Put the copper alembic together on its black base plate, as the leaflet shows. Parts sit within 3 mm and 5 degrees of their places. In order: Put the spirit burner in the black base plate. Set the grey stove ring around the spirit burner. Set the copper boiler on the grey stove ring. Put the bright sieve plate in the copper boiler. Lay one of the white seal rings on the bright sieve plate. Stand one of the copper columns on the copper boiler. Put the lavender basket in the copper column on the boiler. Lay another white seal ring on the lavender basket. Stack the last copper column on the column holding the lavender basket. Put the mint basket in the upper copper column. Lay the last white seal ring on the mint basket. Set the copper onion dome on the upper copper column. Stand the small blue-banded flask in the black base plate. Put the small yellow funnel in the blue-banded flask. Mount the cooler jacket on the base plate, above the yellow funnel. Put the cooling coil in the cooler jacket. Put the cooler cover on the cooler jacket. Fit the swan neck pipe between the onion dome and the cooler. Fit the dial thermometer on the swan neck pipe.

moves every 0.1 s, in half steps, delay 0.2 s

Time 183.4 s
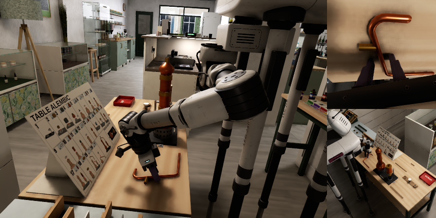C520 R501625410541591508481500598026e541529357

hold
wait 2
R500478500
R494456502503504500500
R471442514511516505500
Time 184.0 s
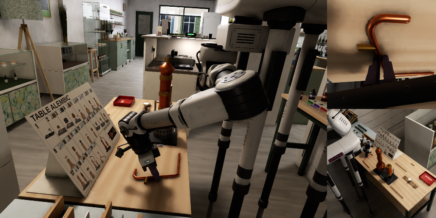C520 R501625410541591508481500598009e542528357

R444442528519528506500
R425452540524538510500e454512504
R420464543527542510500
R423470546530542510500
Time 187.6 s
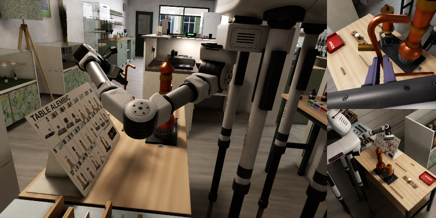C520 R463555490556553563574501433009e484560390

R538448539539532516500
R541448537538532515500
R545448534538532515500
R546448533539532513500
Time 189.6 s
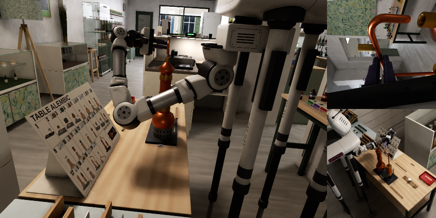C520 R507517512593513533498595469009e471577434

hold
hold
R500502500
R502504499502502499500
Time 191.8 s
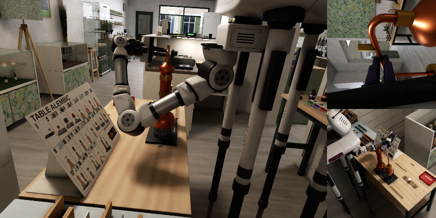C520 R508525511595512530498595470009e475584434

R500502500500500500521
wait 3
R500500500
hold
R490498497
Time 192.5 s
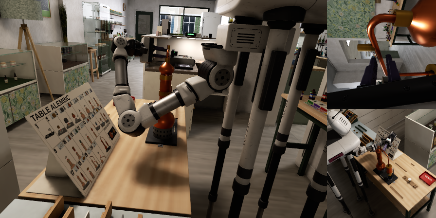C520 R508526511595512530498595470030e475584434

R471498494
R454504499500498503526
R449516512497494507500e489482495
R461538535497490512500e493488500
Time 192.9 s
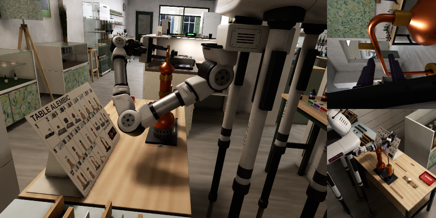C520 R504525511594512530497595470030e474583434

R483564562494484519500e498498504
R500584579494482526500
R504592581494480532500
R500594579496482535500
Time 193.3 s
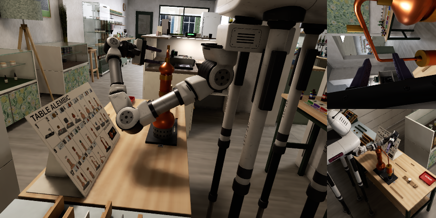C520 R499535519590522537491594467056e473582435

R495596575497484537500
R491598573498486541500
R486600572499488543500
R482600570500492547500
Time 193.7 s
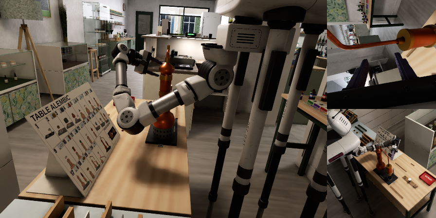C520 R499554535577543546473589463056e474583438

R475600568502494550500
R471598568504498556500
R465596567505502561500
R462588570505508565500
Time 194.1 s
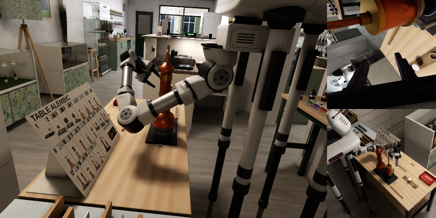C520 R495574549557565550447576462056e473582443

R457580571508512566500
R457568571508516566500
R459558569510518565500
R462546570510522565500
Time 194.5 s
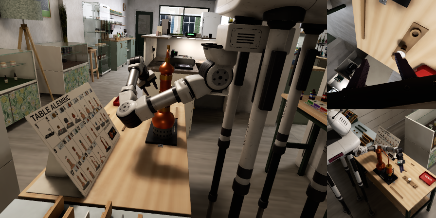C520 R488592563528581551417548470056e471578450

R465540570510524562500
R472538557508520551500e499490533
R484542536505514531500e506508518
R493534517503506515500
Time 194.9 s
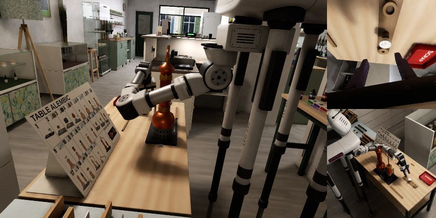C520 R480601577501583555401510487056e469574457

R496520505
hold
hold
hold
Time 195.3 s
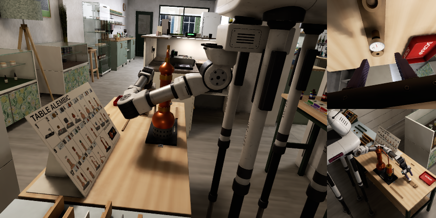C520 R479607580495582557400500491056e470576458

R504510499
R506522498
R507536500
R504542499e504506495
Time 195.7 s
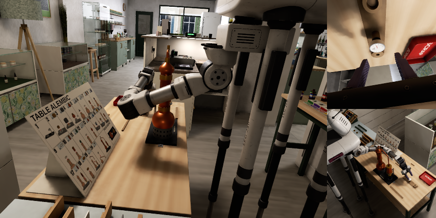C520 R480609580495582557400500491056e470576458

R503538500e498496494
R502530499e494490495
hold
R500506500
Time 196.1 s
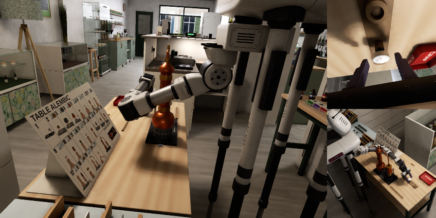C520 R480616580495582557400500491056e470577457

hold
R500500500500500500475
R500500500
hold
hold
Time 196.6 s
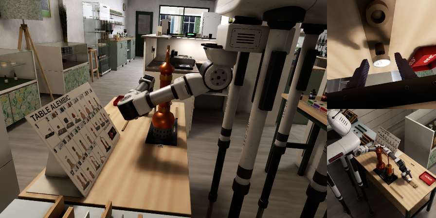C520 R480617580495582557400500491055e470576457

hold
hold
R500500500500500500496
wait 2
R500478500
R500452500
R500418500
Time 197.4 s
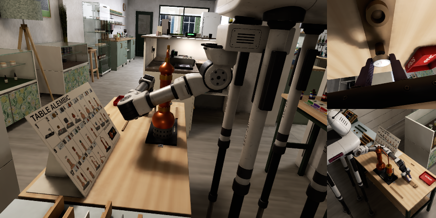C520 R480617580495582557400500491035e470576457

R500398500e479448512
R500386497e481446514
R502382496e481444511
R505382489e481442509
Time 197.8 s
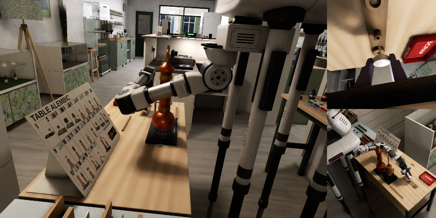C520 R480600580494582557400500490035e466566458

R507384483e482440503
R512388469e485446493
R514392458
R517398445
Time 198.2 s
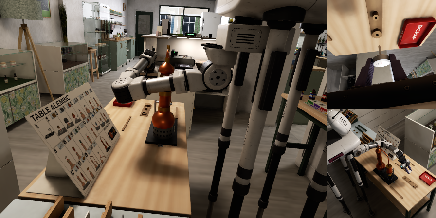C520 R482574576495582557400500491035e463555459

R521404438
R527410428e491458464
R528416423e493466460
R530422419e496466461
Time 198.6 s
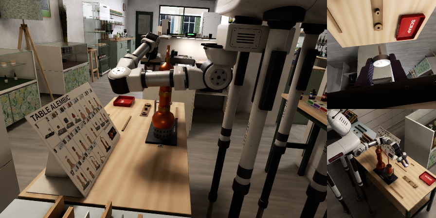C520 R486554564494582557400500491035e460545453

R530424416e498464460
R530424416
R529424414
R529426414
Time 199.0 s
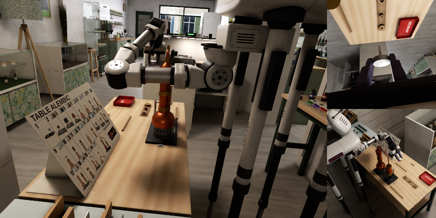C520 R491540549494582557400500491035e460538445

R530424416
R530424416
R530424416e512444449
R531424413e519436434
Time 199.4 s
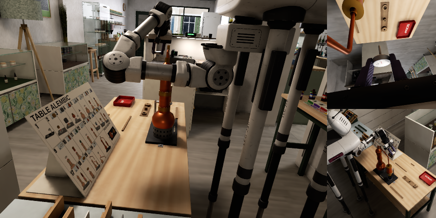C520 R497525532494582557400500491035e460529436

R532422415e520442439
R530424416e523448446
R528430423e532444435
R521458440e529464437
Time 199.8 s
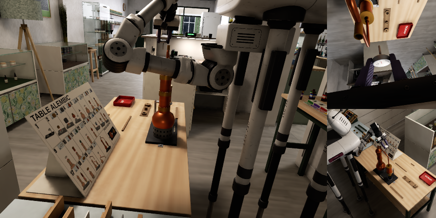C520 R503509515494582557400500491035e464518424

R515488459500500500500e518488457
R506504481
hold
hold
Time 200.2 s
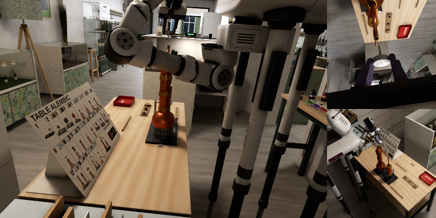C520 R507503504494582557400499491035e468513415

R500500500
hold
R500504500
R503510500
R504514502
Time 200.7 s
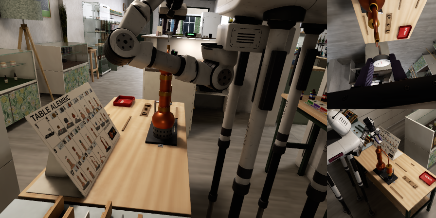C520 R506503504494582557400500491035e468514415

R504516502
R503518500
R502520499
R500520500
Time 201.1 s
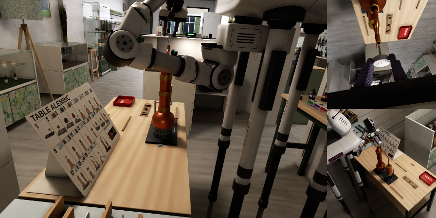C520 R507506504494582557400500491035e468515414

R500520500
R500520500
R500518500
R500512500
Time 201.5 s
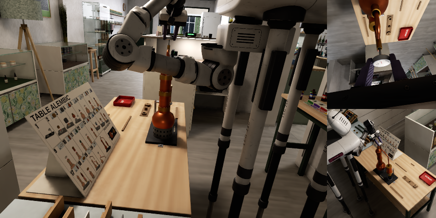C520 R507510504494582557400500491035e467518414

hold
hold
R501502502500500500518
hold
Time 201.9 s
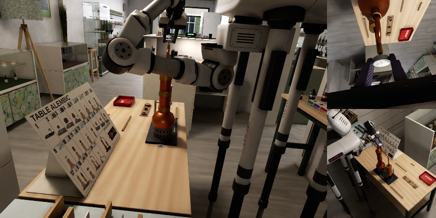C520 R507512504494582557400500491035e467520413

hold
hold
hold
hold
R499496498
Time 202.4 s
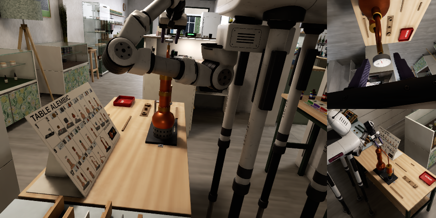C520 R507512504494582557400500491053e467520413

R500484490
R502472479
R504460468
R504456458
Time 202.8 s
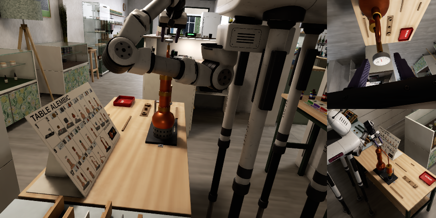C520 R508509502494582557400500491053e468518413

R505462442
R507474428e530498443
R510482421e541504423
R510486421e539508432
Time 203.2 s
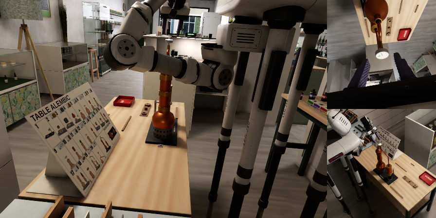C520 R508502491495582557400500491053e471517406

R509490434e525514457
R505494452e516514474
R501498474
hold
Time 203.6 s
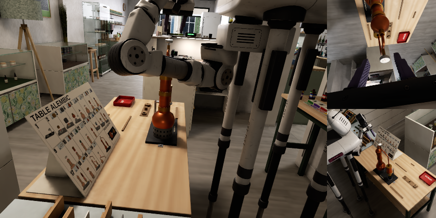C520 R510499477494582557400500491053e477519396

hold
hold
R500500500
hold
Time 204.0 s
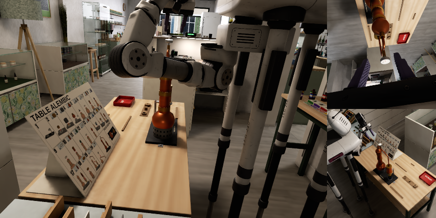C520 R510499477495582557400500491053e477519395

hold
hold
hold
hold
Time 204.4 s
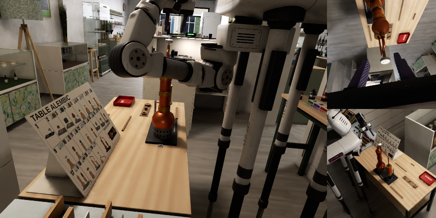C520 R510499477495582557400500491053e477519395

hold
hold
hold
hold
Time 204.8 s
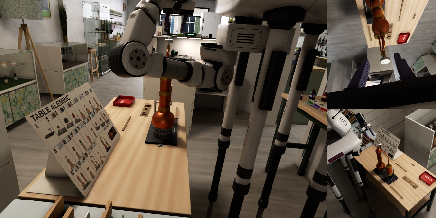C520 R510499477495582557400500491053e477519395

done
